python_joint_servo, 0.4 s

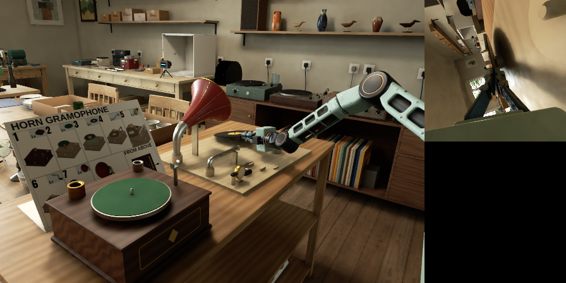R joints 46 67 33 80 4 -40 -123, 793 -381 859, 86 -46 -21, -18 10 -98, 2. Torso joints 251. Base. Camera 174 780 1291, 54 -78 -33, -82 -57 2
arm.servo_j([0.805, 1.166, 0.571, 1.389, 0.076, -0.705, -2.152])
arm.gripper.move(0.002)
torso.move(0.251)
base.move(0.000, 0.000, 0.000)

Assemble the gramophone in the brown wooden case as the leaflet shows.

arm.servo_j([0.809, 1.170, 0.576, 1.393, 0.052, -0.732, -2.139])
arm.gripper.move(0.000)
